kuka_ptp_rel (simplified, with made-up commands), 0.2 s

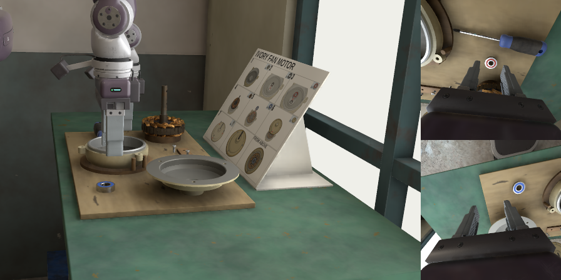R joints 13 33 27 122 4 -2 -16, 323 -248 952, 0 0 -100, 0 100 0, 54. L joints -2 46 32 93 0 9 3, 409 174 881, -1 0 -100, -1 100 0, 45. Torso joints 839. Base. Camera 199 -1208 1238, 29 92 -27, 96 -29 6

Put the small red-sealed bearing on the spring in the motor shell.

L: PTP_REL {A1 0.07, A2 3.12, A3 0.34, A4 -2.36, A5 -0.06, A6 -1.11, A7 0.00}
